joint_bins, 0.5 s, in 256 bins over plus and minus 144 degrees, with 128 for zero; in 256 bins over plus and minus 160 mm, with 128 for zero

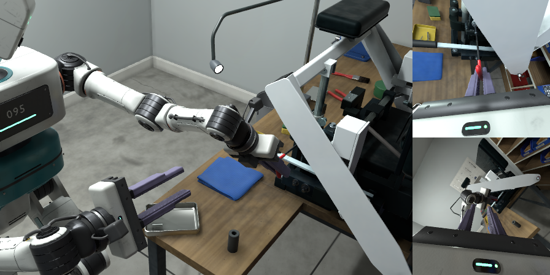R joints 76 12 -31 50 -66 72 1, 645 25 1084, 11 99 -7, 47 -11 -88, 36. L joints 82 7 -33 41 -6 -102 -81, 707 352 942, 31 62 -72, 93 -3 37, 10. Torso joints 217. Camera 1056 -463 1632, -48 67 -57, 80 60 4

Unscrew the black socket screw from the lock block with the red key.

128 128 128 128 128 128 128 71 130 126 127 120 126 131 131 0 128
